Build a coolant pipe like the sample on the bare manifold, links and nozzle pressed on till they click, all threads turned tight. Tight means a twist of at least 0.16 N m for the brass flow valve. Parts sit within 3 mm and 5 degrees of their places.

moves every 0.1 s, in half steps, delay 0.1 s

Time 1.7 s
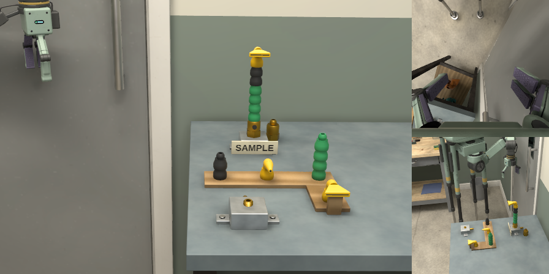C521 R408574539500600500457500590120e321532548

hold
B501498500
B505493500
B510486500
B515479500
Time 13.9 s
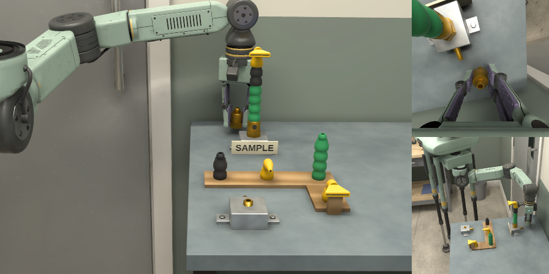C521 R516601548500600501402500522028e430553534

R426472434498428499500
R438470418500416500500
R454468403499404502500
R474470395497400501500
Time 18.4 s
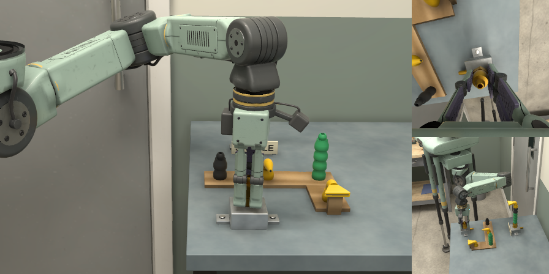C521 R517597446500600500472500404028e466550519

R500506500499618502500
R501506503499618502500
R501506503500618500500e497498501
R501506503500616500500
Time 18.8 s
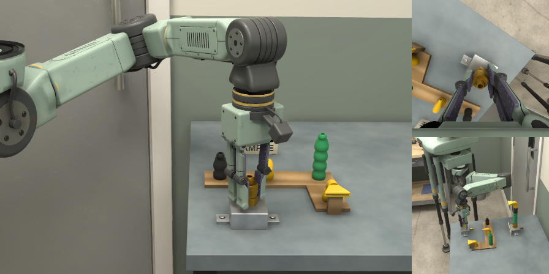C521 R517597446500600500408500460028e466552519

R501506503500618500500e503510499
R501506503500616500500e499492497
R501506503500616500500
R504506502500620500500e503506499
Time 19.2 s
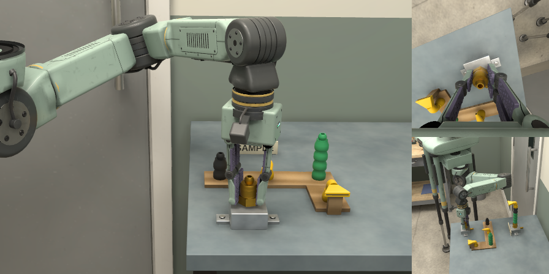C521 R517597446500600500410500543028e465551519

R504504502502620501500e497490501
R504504502500618500500
R504504502500618500500e504516500
R504504502501618498500e497496501
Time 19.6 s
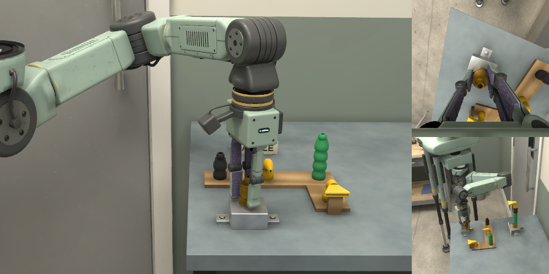C521 R517598446500600500475500597028e465551519

R504504502501606498500
R504504502500564500500
hold
R504504500501504498500
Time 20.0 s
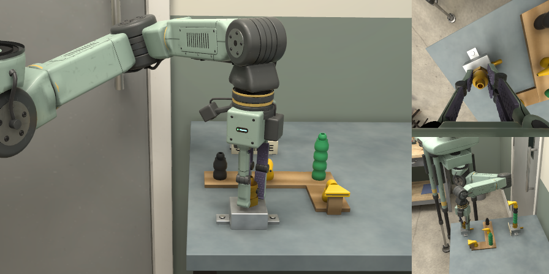C521 R517598446500600500543500590028e466552519

hold
hold
R504504502501500498517
hold
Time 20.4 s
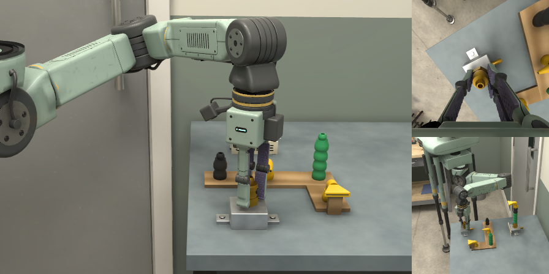C521 R517598446500600500545500589028e466552519

R502504501
R500502500500500500500
R500500500
hold
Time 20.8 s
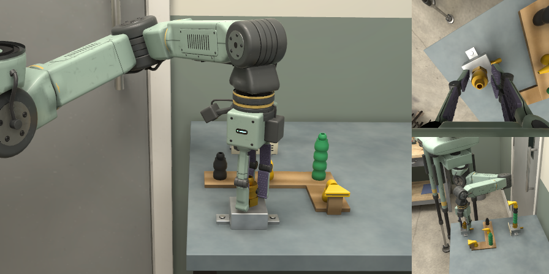C521 R517598446500600500545500589045e466552519

R500500500500490500500
R498500499500448500500e494478499
R500500500500406500500
R500498500500386500500
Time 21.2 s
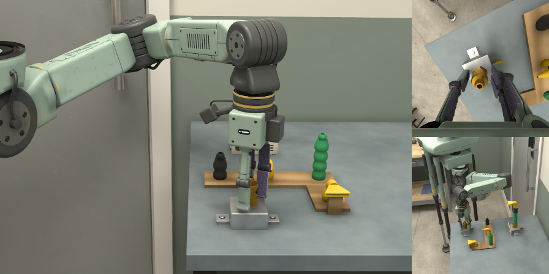C521 R517598446500600500530500595045e465550519

R500498500500380500500
R500500500500382500500
R500500500500384500500
R500500500500382500500
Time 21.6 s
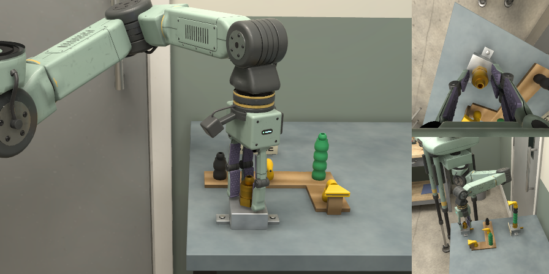C521 R517598446500600500447500585045e463542518

R498500499500382500500e491472496
R500500500500384500500e496490500
R500500500500382500500e499502502
R500500500500384500500e501508503
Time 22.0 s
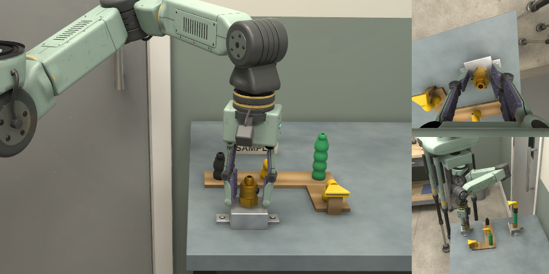C521 R517598446500600500401499514045e462537517

R500500500500384500500e497496501
R500500500500384500500e499502502
R500500500501380498500e496492500
R500500500500382500500e499504502
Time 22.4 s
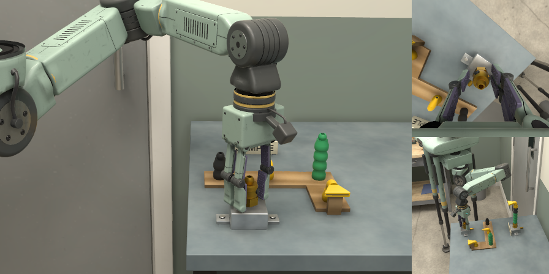C521 R517598446499600500425499434045e461537518

R498498499500384500500e500500500
R500500500500384500500e504510502
R500500500500384500500e500500500
R500500500500382500500e500500500
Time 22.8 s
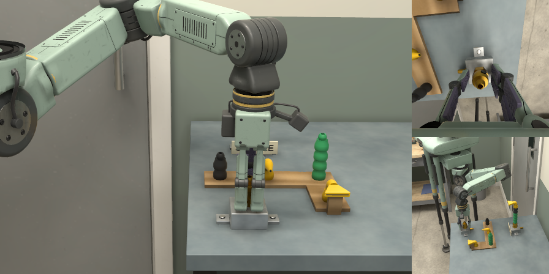C521 R517598446500600500503500400045e461537518

R500500500500382500500e500500500
R500500500500384500500e498494499
R500500500500384500500e500500500
R500500500500384500500
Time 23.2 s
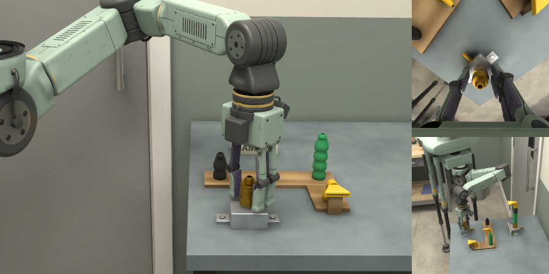C521 R517598446500600500579500439045e461537518

R500500500500392500460e492476494
R499498502500436500460
R500500500500476500460
R500500500500498500462
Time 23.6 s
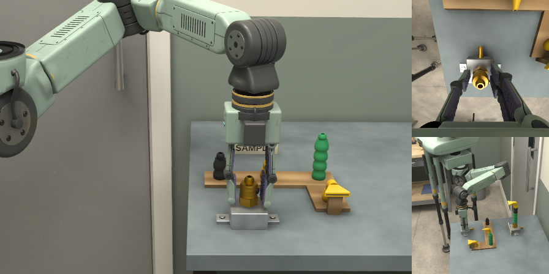C521 R517598446500600500600500505038e460533517

hold
hold
hold
hold
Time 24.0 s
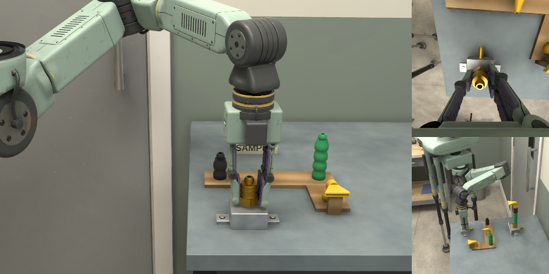C521 R517598446500600500600500506030e460533517

hold
hold
R498500499499548497500
R498500499499598497500
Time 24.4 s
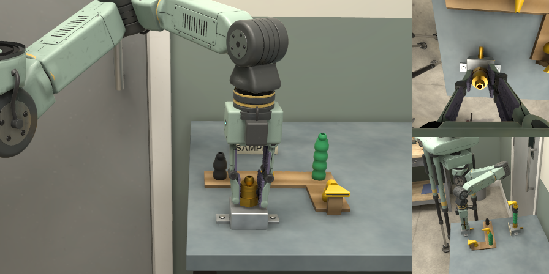C521 R517598446499600500600501502029e460533517

R498500499498616499500
R500500500498620499500
R500500500498618499500e510546512
R499500502498618499500
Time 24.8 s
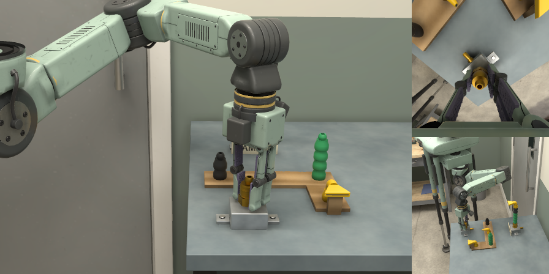C521 R517598446499600501568501427029e463540518

R499500502496620498500
R499500502496616498500
R499500502497616501500
R501500503497618501500e497514505
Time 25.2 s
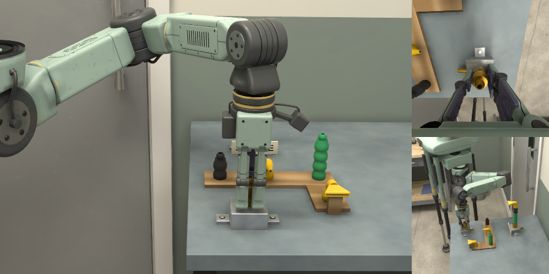C521 R517598446500600501487501401029e465548519

R501500503497618501500e496506503
R501502503496620503500
R503502504498620504500e500500500
R503502504498616504500
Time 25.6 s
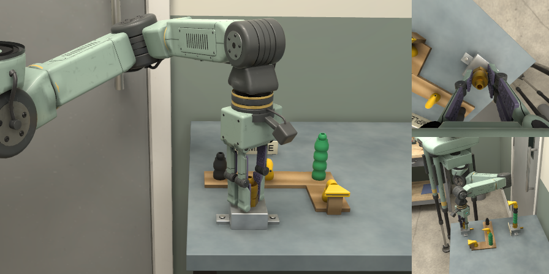C521 R517598446501600501415501447029e466551519

R504502502498618504500
R504502502500616504500e500496500
R504502502501616503500
R504502502501618503500e506506496
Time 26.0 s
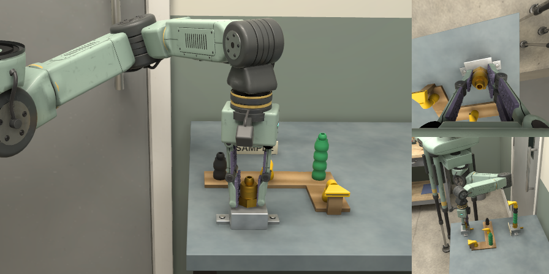C521 R517598446501600500405501530029e465551519

R504502500503620504500e504490496
R504502500504616502500
R504502500504616502500e508508497
R503502499504616502500e504490496
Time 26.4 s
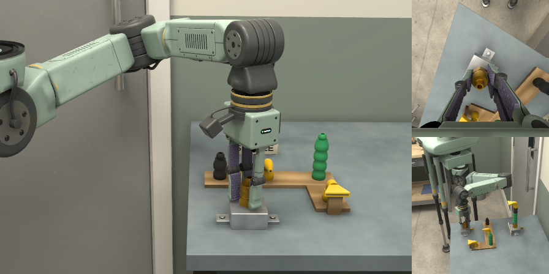C521 R517598446501600499462501593029e465552520

R503502499504616500500e505488494
R503502499503608499500
R504502497503570499500
R502502496503528499500
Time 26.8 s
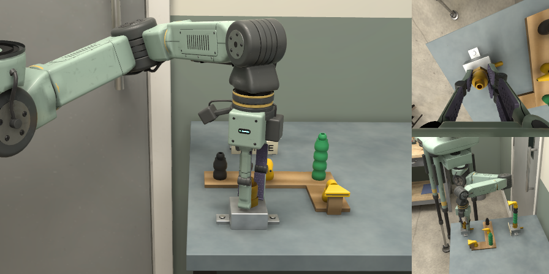C521 R517598446499600499540501592029e465553520

hold
hold
R502502496504500497516
hold
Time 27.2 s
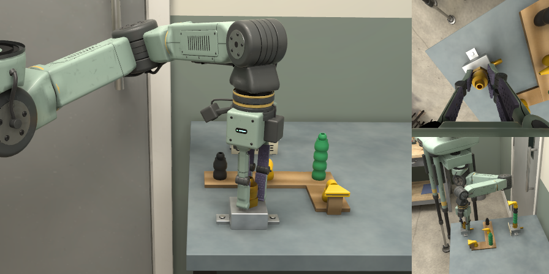C521 R517598446499600499545501589030e466554520

hold
hold
R499500502500492500500
R500500500500450500500
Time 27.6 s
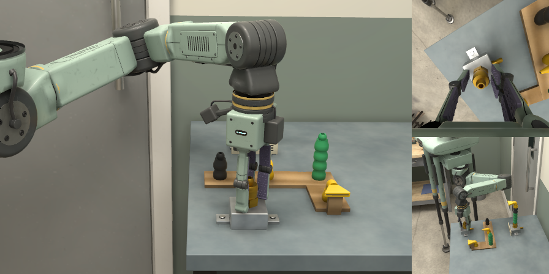C521 R517599446500600500545500589045e466553519

R500500500500406500500
R500498500500388500500
R501500503500384500500
R501500503500382500500
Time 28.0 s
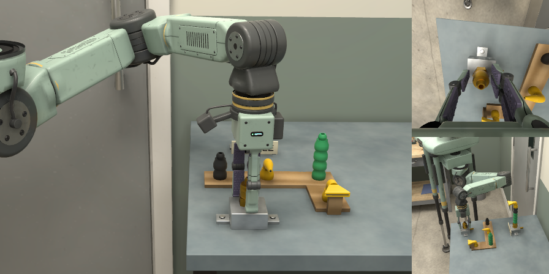C521 R517598446500600501480500598045e465549519

R500500500500382500500e487456496
R500498500498382499500
R500498500498382499500
R500500500500384500500e493478496
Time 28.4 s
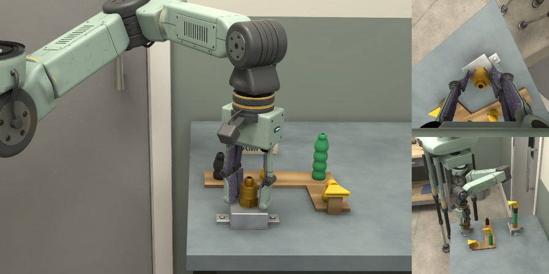C521 R517598446500600500412500547045e462540518

R500500500500382500500e498494499
R500500500500382500500e498494499
R500500500500384500500e501506503
R500500500500384500500
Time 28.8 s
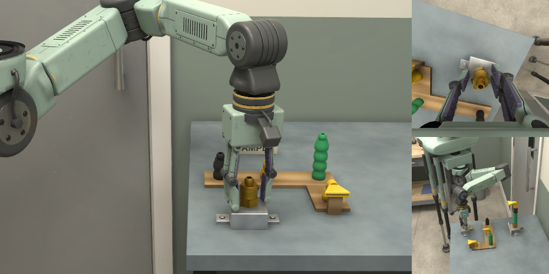C521 R517598446500600500407500463045e461537517

R500500500500384500500e499502502
R499498502500382500500e497500501
R500500500500382500500e501508503
R500500500500382500500e500500500
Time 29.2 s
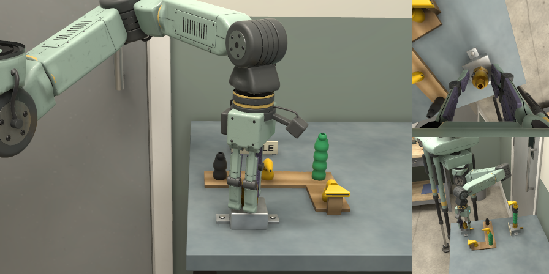C521 R517598446500600500469500405045e461537518

R500500500500382500500e500500500
R499500502500384500500e497498501
R500500500500384500500e498496499
R500500500500382500500e500500500
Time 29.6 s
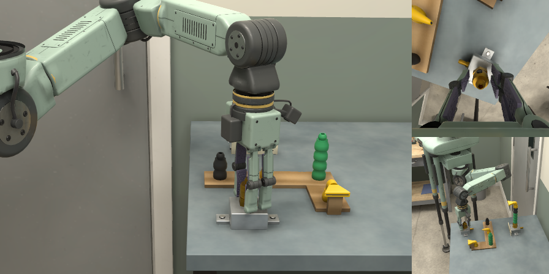C521 R517598446500600500552500415045e461537518

R500500500500380500500e502504501
R500500500500384500500e504508500
R500500500500390500460
R500500500500430500460
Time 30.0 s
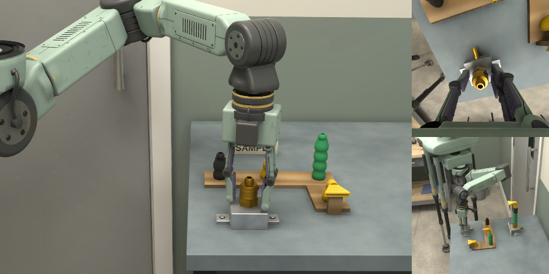C521 R517598446500600500599500485045e461537518

R499500502500476500460
R500500500500496500460
hold
hold
